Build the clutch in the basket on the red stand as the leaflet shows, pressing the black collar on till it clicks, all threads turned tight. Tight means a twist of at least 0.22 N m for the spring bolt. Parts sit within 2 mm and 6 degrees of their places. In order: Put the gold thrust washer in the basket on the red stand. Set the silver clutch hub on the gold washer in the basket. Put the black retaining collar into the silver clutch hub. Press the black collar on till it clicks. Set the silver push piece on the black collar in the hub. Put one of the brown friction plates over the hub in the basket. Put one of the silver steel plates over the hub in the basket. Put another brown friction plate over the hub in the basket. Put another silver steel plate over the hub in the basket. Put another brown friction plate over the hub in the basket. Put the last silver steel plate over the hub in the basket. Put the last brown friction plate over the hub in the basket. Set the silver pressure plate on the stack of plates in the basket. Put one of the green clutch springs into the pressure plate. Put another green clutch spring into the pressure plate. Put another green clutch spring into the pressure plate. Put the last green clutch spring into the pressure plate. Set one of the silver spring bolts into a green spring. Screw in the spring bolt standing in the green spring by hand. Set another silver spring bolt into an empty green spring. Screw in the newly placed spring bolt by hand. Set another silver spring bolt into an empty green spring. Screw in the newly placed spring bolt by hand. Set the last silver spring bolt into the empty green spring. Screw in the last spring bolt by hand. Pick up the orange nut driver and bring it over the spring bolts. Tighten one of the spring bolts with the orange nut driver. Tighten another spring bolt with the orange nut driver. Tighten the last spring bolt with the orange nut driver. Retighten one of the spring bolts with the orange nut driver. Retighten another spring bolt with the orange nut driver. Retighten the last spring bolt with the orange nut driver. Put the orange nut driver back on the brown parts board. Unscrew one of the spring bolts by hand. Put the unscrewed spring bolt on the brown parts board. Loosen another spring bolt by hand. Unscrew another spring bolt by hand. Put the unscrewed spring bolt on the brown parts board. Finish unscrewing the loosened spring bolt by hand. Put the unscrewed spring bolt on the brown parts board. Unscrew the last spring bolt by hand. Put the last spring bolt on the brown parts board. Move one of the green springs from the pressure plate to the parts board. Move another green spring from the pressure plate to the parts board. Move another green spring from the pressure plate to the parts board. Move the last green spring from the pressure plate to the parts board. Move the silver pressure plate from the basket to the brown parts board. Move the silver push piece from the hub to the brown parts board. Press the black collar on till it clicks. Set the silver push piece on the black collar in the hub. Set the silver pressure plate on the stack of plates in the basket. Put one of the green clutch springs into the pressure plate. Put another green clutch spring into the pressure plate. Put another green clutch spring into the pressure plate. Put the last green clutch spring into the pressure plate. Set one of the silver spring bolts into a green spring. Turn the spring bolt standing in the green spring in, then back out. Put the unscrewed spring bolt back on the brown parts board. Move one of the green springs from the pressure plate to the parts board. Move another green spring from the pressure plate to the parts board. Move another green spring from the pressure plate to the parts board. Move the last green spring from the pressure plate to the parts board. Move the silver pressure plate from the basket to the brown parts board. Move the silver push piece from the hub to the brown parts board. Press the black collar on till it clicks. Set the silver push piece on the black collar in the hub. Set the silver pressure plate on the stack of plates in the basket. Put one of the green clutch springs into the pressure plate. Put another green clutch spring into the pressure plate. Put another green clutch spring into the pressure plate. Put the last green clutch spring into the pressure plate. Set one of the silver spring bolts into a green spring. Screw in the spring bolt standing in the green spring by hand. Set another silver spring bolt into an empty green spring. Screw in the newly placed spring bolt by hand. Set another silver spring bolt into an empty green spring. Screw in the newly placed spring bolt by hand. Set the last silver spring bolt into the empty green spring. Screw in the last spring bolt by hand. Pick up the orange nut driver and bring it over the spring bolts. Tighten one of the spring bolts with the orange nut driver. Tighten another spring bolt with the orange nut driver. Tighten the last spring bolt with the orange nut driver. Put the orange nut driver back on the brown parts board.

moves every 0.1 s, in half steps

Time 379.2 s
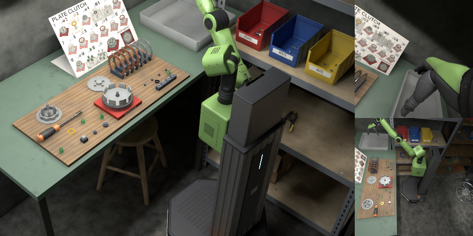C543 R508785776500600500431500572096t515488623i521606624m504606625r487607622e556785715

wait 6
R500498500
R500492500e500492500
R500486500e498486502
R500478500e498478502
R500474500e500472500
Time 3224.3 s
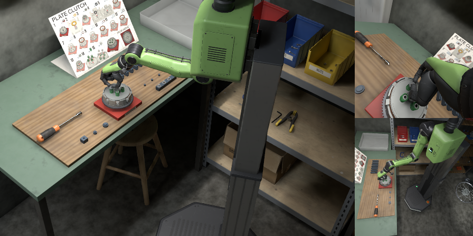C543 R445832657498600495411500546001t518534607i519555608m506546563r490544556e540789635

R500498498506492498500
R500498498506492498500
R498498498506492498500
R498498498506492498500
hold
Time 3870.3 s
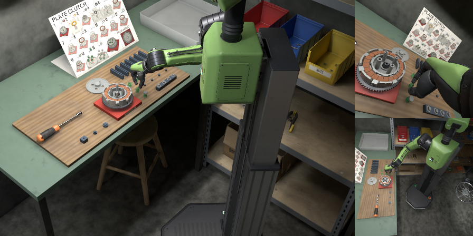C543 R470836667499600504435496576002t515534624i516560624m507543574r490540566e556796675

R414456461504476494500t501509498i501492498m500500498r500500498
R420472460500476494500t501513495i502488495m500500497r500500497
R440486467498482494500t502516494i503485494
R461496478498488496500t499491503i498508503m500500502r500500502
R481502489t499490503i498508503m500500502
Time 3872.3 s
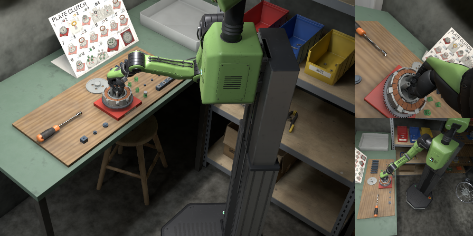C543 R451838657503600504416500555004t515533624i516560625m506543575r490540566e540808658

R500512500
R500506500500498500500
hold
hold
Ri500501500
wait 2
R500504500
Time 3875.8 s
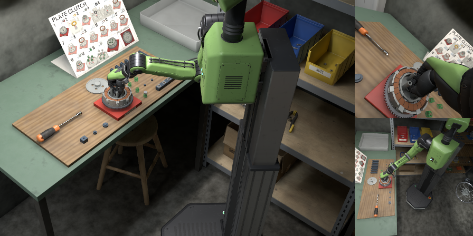C543 R450839656501600504415499552000t514536624i516556624m507545563r490543556e541808658

R500522502500498498500
hold
hold
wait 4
R500516502500502496500
R500510502t503516494i503485494m500500499
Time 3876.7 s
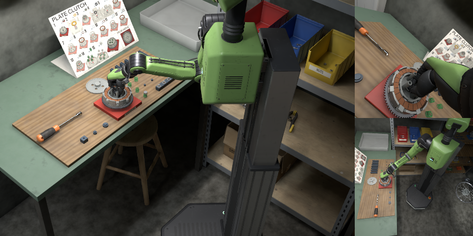C543 R450839656502600504415499553000t514536624i516557624m507545563r490543556e541808658

R498504502500502498500t501506498i501495498m500500499
R500500502500502498500t500499500i500501500m500500501
Rt500498500i499503500m500500501
R498500500
hold
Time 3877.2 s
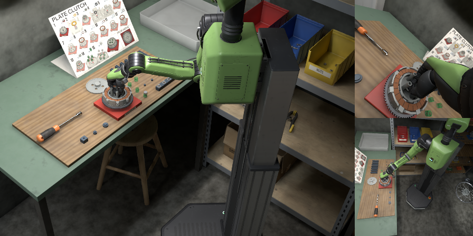C543 R450839657503600504415500553003t514533624i516559624m507545564r490543556e540808658

R500498500
R500488500500504500500
R500476500500506500500
R498464500500508500500i500499500
R500460500500508500500t500499500i500500501m500500502r500499502
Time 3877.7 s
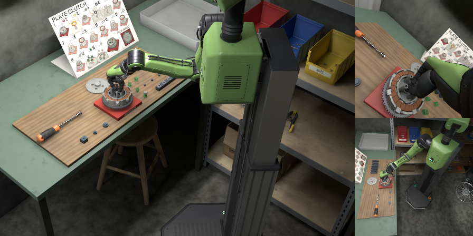C543 R450833657503600504418500557003t514534624i516559625m507545564r490543556e538808658

R500462500500508500500i500501500m500501503r500499505
R500468500500506500500t501498500i500502500m500499506r500499505
R500480500m499500504r500499505
Rm499499506r500499504
Ri499501501m500499504r500499504
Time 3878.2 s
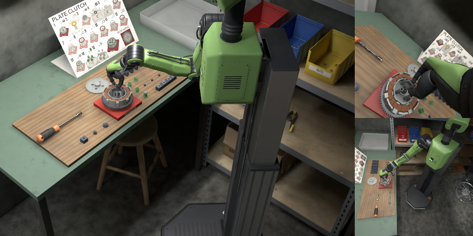C543 R450828657503600504420500560006t515532624i516561625m506544571r490541564e535807659

Rm500499504
Rm500500502
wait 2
R506500504500506500500t500494501i500505500
R513498509498510502500
R525496515498518502500
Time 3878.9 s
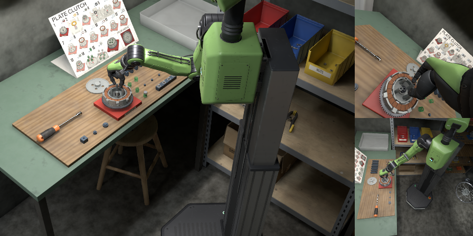C543 R451828658503600504422500563012t515528625i515565626m506544574r490541566e536807660

R533494520498524502500
R537496522498528502500
R539500522498528502500
R541504520498528504500
R541508522498528504500
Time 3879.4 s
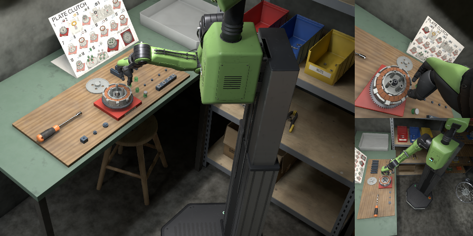C543 R461827663501600501439500579014t515526625i515567626m506544574r490541566e543803667

R541512520498528502500
R539514520498528502500
R539512518498528502500
R541512518498528502500
R541514518498528502500
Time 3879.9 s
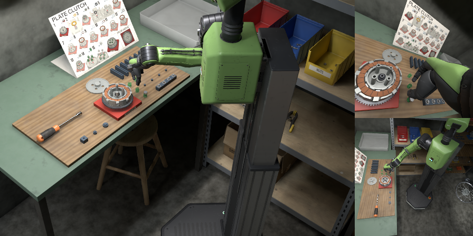C543 R471831667498600499460500592014t515526625i515567626m506544574r490541566e550799672

R541514518500528502500
R539514516500528502500
R537514514500526502500
R525514509500512502500
R510514503500498500500
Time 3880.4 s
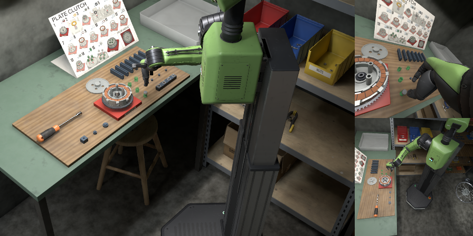C543 R480834671495600499480500598014t515526625i515567626m506544574r490541566e556796675

R504514502500490500500
R500514500500486500500
R500514500500486500500
R500514500500486500500
R500516500500486500500
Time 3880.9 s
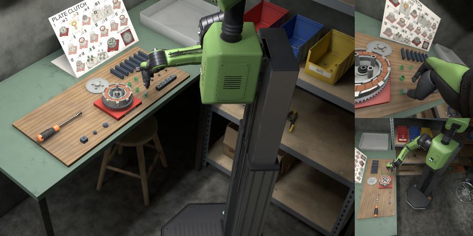C543 R481838671495600499470500595014t515526625i515567626m506544574r490541566e560794676

R500516498500486500500
R500514498500486500500
R500514500500486500500
R500516500500486500500
R500516500500486500500
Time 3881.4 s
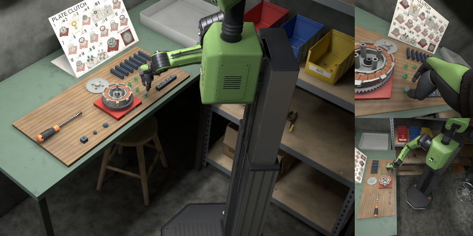C543 R481842671496600498458500591014t515526625i515567626m506544574r490541566e563792677

R500514500500486500500
R500510498500490500500
R500506498500494500500
hold
hold
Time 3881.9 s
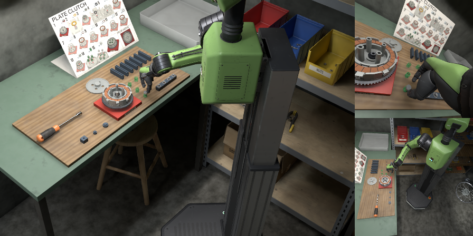C543 R481844671496600498451500587014t515526625i515567626m506544574r490541566e564791678

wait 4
R500504500500496500500
R500508502500494500500
R498510502500492500500
R498510500500490500500
R498510500500490500500
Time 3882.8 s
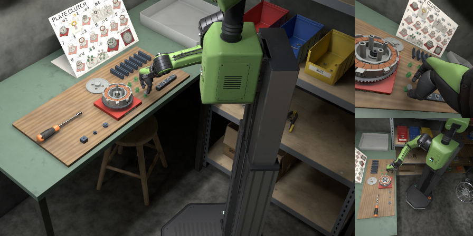C543 R480846672497600498446500584014t515526625i515567626m506544574r490541566e565791679

R500508500500492500500
R500508500500494500500
R500508500500494500500
R500506500500494500500
R500506500500494500500
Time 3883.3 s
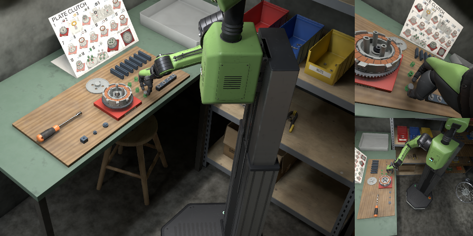C543 R480848672497600497441500581014t515526625i515567626m506544574r490541566e566790679

R500506500500494500500
R500506498500494500500
R500506498
R500506500500496500500
R500504500
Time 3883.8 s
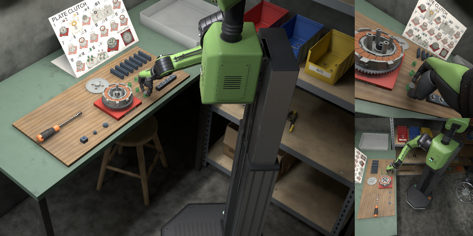C543 R480850672497600497438500578014t515526625i515567626m506544574r490541566e567790679

hold
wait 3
Rt500507500i500494500
hold
Rt500507500i500493500
Rt500506500i501493500
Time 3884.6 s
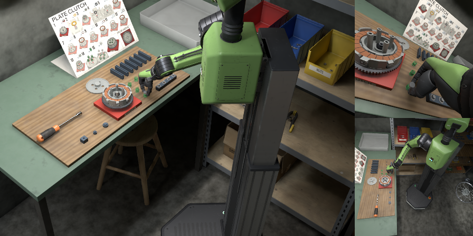C543 R480850672497600497437500578006t515531625i515562626m506544574r490541566e567789679

Rt501504498i501495498
Rt501506497i501493497m500500497r500500497
hold
Ri501495498m500500497r500500497
Rt500506499m500500497r500500497
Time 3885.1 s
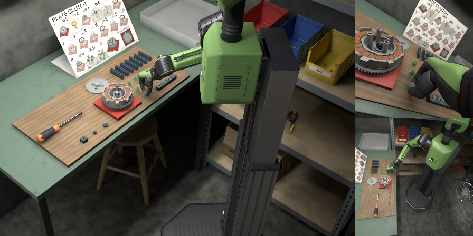C543 R480850672497600497437500578005t515532624i516560625m506544571r490541563e567789679

hold
Rm500500497r500501498
hold
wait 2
R500496500500502500500
R500494500500504500500
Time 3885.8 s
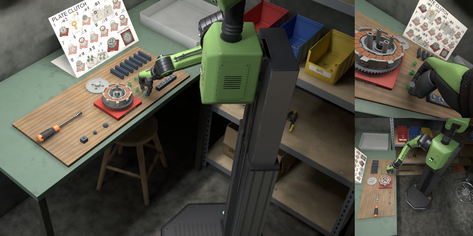C543 R480850672497600497438500578005t515532624i516561625m506544568r490542560e567789679

R498492500500506500500
R498492498500506500500
R500492498500506500500
R500492498500506500500
R500492500500506500500
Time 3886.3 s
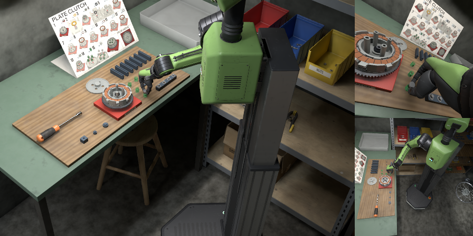C543 R480848672497600497442500581005t515532624i516561625m506544568r490542560e566790679

R500492500500508500500
R500490500500508500500
R500488500500510500500
R500486500500512500500
R500484500500514500500
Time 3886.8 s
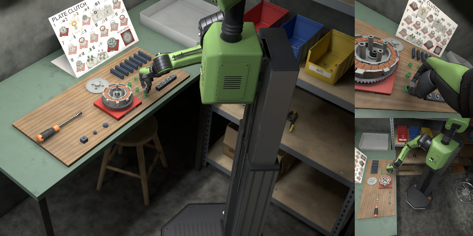C543 R480845672496600498449500586005t515532624i516561625m506544568r490542560e565791678

R500482500500516500500
R500482500500518500500
R500482500500516500500
R500482500500516500500
R500484500500516500500t501506499i500495499m500500499r500500499
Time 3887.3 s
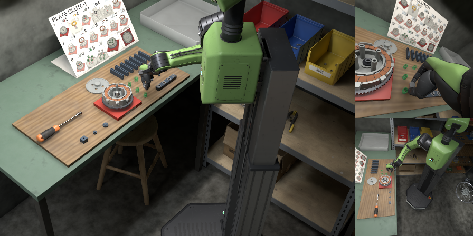C543 R480841672496600498462500592005t515532624i516561625m506544568r490542560e562793677

R498484500500516500500
R500482500500516500500
R500482498500516500500
R500482498500516500500
R498482496500514498500
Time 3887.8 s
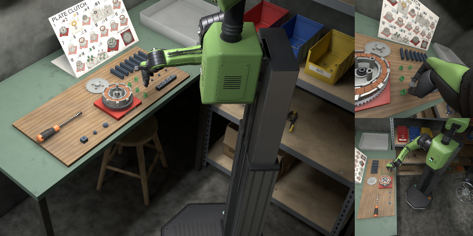C543 R480837672495600499476500597005t515532625i515561626m506544567r490542559e558796675

R485480491500500498500
R469478486500486500500
R461476482500476500500
R457476478500474500500
R455478477500474500500
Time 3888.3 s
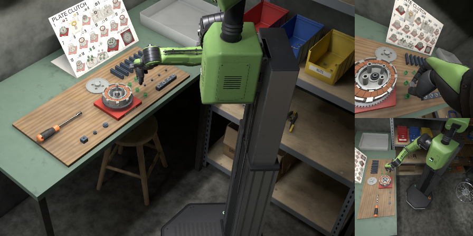C543 R473831668496600498465500594005t515533625i515561626m506544567r490542559e551799673

R451480477500476500500
R451480477500476500500
R453478475500476502500
R457482476500478502500
R463490480500480502500
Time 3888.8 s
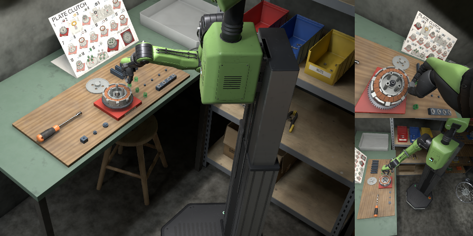C543 R461826662496600497446500584005t515533625i515561626m506544567r490542559e542803667

R469498484500482500500
R471504486500484500500
R473506485500486500500
R473506487500486500500
R477506487500486502500
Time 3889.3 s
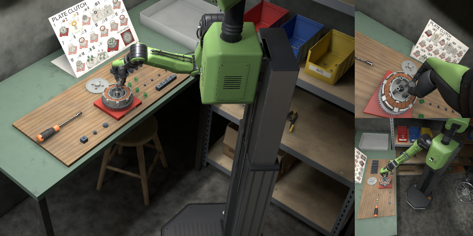C543 R453826658497600497435501576005t515533625i515561626m506544567r490542559e537806662

R481504489500488502500
R490502493
hold
hold
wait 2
R500508500500498500500
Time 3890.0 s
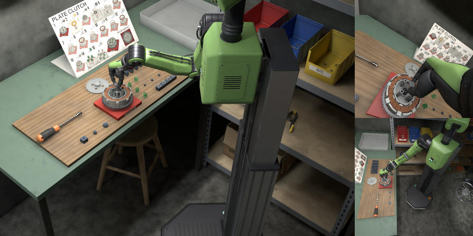C543 R451827657496600497431500572005t515533625i515561626m506544567r490542559e536807660

R500516500500496498500
R500524500500494498500
R500526500500494500500
R502524500500494500500
R502520500
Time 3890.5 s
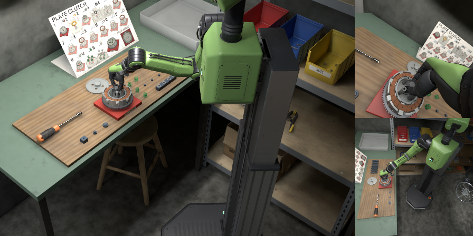C543 R451833657497600497428500569005t515533625i515561626m506544567r490542559e539807660

R500514500500498500500
R500510500500498500500
hold
R500502500
hold
hold
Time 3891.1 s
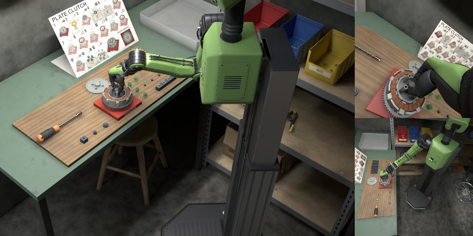C543 R451835657497600497427500568005t515533625i515561626m506544567r490542559e540807659

hold
R500500498
R500502498
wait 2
R502502500
R502504500500498500500
R500504500t499505498i501494498
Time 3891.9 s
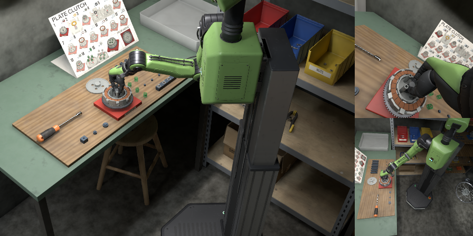C543 R451836657497600497426500567005t515533625i515561626m506544567r490542559e540807659

R500504500
R500504500
R500506500500498500500
hold
hold
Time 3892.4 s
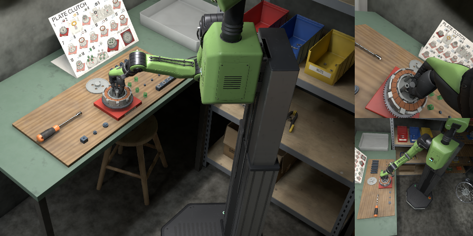C543 R451837657498600497425500567005t514532624i516560625m506544567r490542559e541807659

hold
hold
hold
R500502500t502506499i501495499
R500504500
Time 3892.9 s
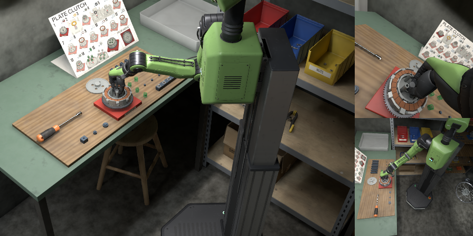C543 R451837657497600497425500567005t515532624i516561626m506544567r490542559e541807659

R500506498500498500500
R500506498
hold
R500502500
hold
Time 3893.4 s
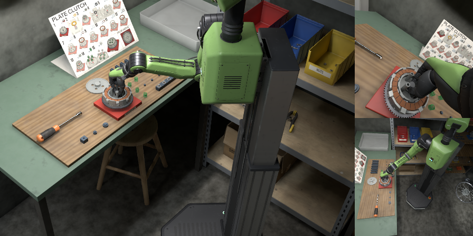C543 R451838657497600497425500566005t515532624i516561626m506544567r490542559e542808659

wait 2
Rt500503499i500497499
Rt500499500i500499500
Rt500498500i500502500
Rt500497500i500503500
Rt500496500i500504500
Ri499505500m500500502r500500502
Rm500499503r500499504
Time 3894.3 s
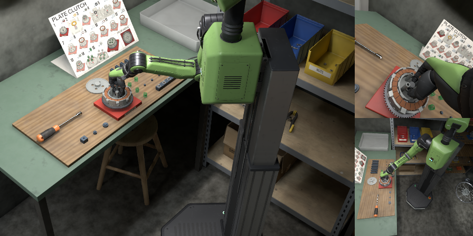C543 R451838657498600497425500566013t515527625i515566626m507544568r490541560e542808659

Rm500499504r500499505
Rm500499504r500499504
Rr500500503
Ri500499500m500500502
Rm500501502r500500501
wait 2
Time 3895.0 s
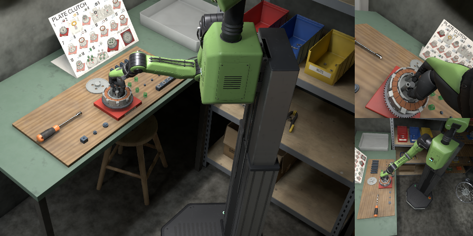C543 R451838657497600497425500566013t515527624i515567626m507544574r490540566e542808659

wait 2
R500496500
R500492500500502500500
R500482500500504500500
R500474498500506500500
R500466500500508500500
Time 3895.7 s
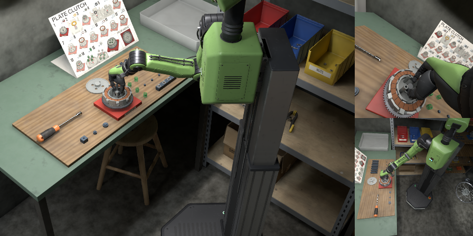C543 R451834657497600497427500568013t515527624i515567626m507544574r490540566e540807659

R500462500500508500500
R500460500500508500500
R500466500500508500500
R500476500
hold
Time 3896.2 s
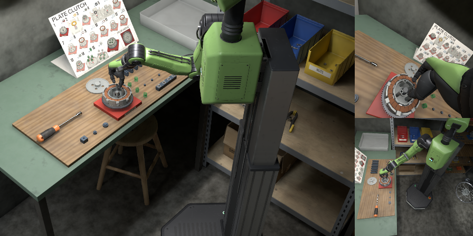C543 R451826657497600497431500572013t515527624i515567626m507544574r490540566e536806660

hold
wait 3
R492502506500502500500t500494500i500506500
R483506517502504500500
R466510532502506498500
R453516547502510498500
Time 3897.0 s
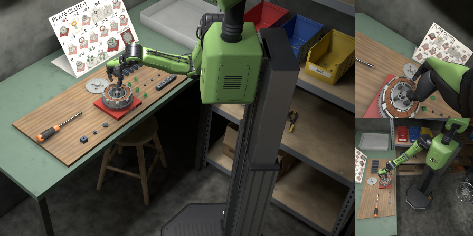C543 R447827660497600498433500574021t515521625i515572626m507544574r490540566e533806661

R443524559502512500500
R444532569504512500500
R446536575504512498500
R450538577502512498500
R458536574502512500500
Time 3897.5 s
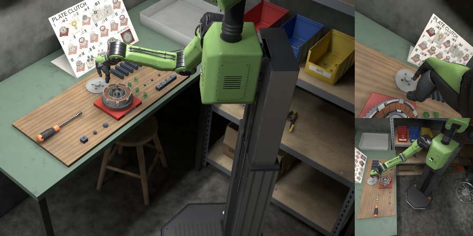C543 R433836677500600500441500581022t515521624i515573626m507544574r490540566e521802662

R466530566502512500500
R477520551500508500500
R486512533500506500500
R495506516
hold
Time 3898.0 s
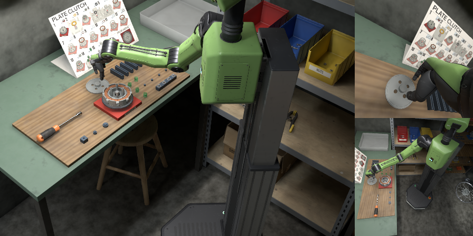C543 R427841688500600499447501585022t515521624i515573626m507544574r490540566e515799663

hold
hold
hold
R496510498500498502500
R490520499498496504500
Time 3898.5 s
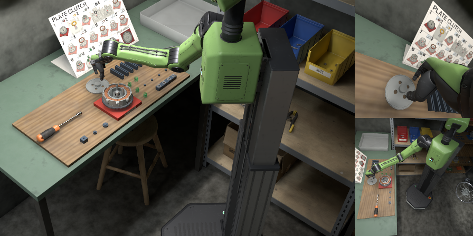C543 R427842688499600499446500584022t515521624i515573626m507544574r490540566e515799663

R490534497498492504500
R492540496498492502500
R498538498500492502500
R498526498500494502500
R500520500500496500500
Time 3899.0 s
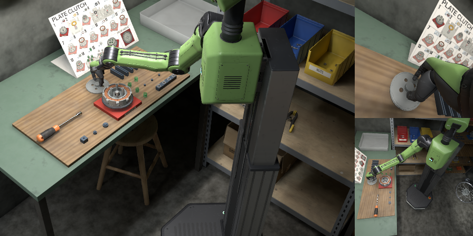C543 R425851688498600499441500581022t515521624i515573626m507544574r490540566e516801661

R500516500500496500500
R500510500
hold
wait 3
Rt500506500i500493500
hold
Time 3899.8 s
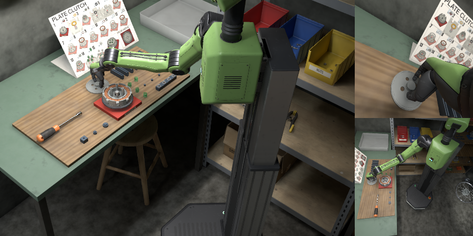C543 R425852688498600499440500580020t515522625i515572626m507544574r490540566e516801661

Ri500493500
Ri500493500
Rt500499500i500493500
Rt500503499i500495498
Rt501511497i502490496m500500498r500500498
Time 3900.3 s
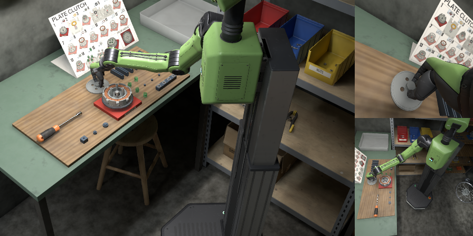C543 R425852688498600499440500580013t515525625i515563626m507544574r490540566e516801661

Rt502519495i503486495m500500497r500500497
Rt502520494i503484494m500500497
Ri502483494m500500497r500500497
Rm500500497r500500497
Rt502519495i503482494m500500497
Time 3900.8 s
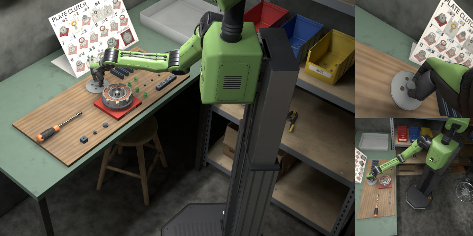C543 R425852688498600499440500580011t515528624i515563625m507544570r490540562e516801661

Rm500500497r500500497
Rt502520494i503481493m500500497
Rm500500497r500501497
Rm500500497
hold
